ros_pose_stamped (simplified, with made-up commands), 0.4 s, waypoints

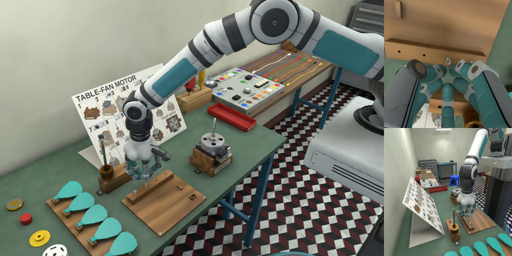R 579 382 87, 0 -1 -100, 71 70 -1, 17, tips 0 -17 146, 16 -5 147, 9 13 147, -9 13 147, -16 -5 147. Base. Camera 4 819 761, 54 -62 -57, -74 -68 4
pose: {position: {x: 0.5786, y: 0.3821, z: 0.0873}, orientation: {x: -0.385, y: -0.923, z: 0.003, w: 0.001}}
gripper: {position: 0.0167}
thumb: {thumb_x: 0.0000, thumb_y: -0.0167, thumb_z: 0.1464}
index: {index_x: 0.0159, index_y: -0.0054, index_z: 0.1467}
middle: {middle_x: 0.0093, middle_y: 0.0134, middle_z: 0.1466}
ring: {ring_x: -0.0094, ring_y: 0.0130, ring_z: 0.1468}
little: {little_x: -0.0161, little_y: -0.0051, little_z: 0.1467}
base: {forward: 0.0000, left: 0.0000, turn_left: 0.000}

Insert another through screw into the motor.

pose: {position: {x: 0.5689, y: 0.3815, z: 0.0477}, orientation: {x: -0.385, y: -0.923, z: 0.003, w: 0.001}}
gripper: {position: 0.0168}
index: {index_x: 0.0160, index_y: -0.0055, index_z: 0.1467}
middle: {middle_x: 0.0093, middle_y: 0.0135, middle_z: 0.1465}
ring: {ring_x: -0.0095, ring_y: 0.0130, ring_z: 0.1468}
little: {little_x: -0.0162, little_y: -0.0052, little_z: 0.1467}
